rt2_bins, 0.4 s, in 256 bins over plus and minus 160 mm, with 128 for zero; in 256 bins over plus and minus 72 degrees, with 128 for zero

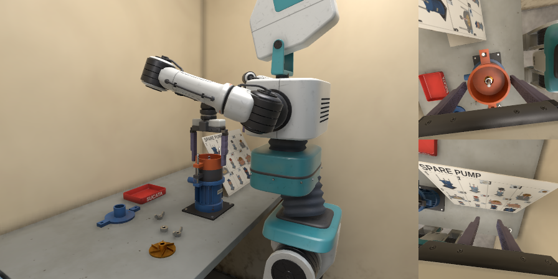R 352 -385 289, 0 0 -100, 0 -100 0, 50. L 353 -5 204, 0 0 -100, -100 2 0, 128. Base. Camera -190 880 457, 51 -84 -16, -85 -52 1

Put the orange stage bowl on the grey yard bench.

0 128 128 128 128 128 128 156 128 128 128 128 128 128 56 128 128 128
